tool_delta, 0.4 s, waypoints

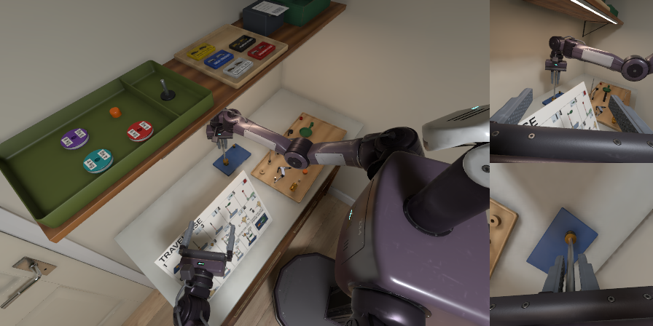R -142 828 693, -1 100 0, -100 -1 -1, 19. L -124 642 234, 13 8 99, 99 -3 -13, 110. Base. Camera 988, -4 81 58, 100 5 0

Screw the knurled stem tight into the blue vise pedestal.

R499499500501500501481 L500500500500500500500 B500500500
